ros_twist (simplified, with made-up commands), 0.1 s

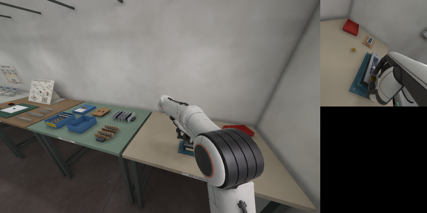R 570 77 65, 0 -4 -100, -25 -97 4, 15, tips 25 41 155, 24 92 157, 9 62 105, -14 57 93, -30 56 84. Base. Camera 32 171 576, 88 14 -45, 15 -99 0

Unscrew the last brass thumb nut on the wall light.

twist: {linear: {x: -0.004, y: 0.000, z: 0.003}, angular: {x: 0.00, y: 0.00, z: 0.00}}
gripper: {position: 0.015}
thumb: {thumb_x: 0.000, thumb_y: 0.000, thumb_z: 0.000}
index: {index_x: 0.000, index_y: 0.000, index_z: 0.000}
middle: {middle_x: 0.000, middle_y: 0.000, middle_z: 0.000}
ring: {ring_x: 0.000, ring_y: 0.000, ring_z: 0.000}
little: {little_x: 0.000, little_y: 0.000, little_z: 0.000}
cmd_vel: {linear: {x: 0.000, y: 0.000}, angular: {z: 0.00}}
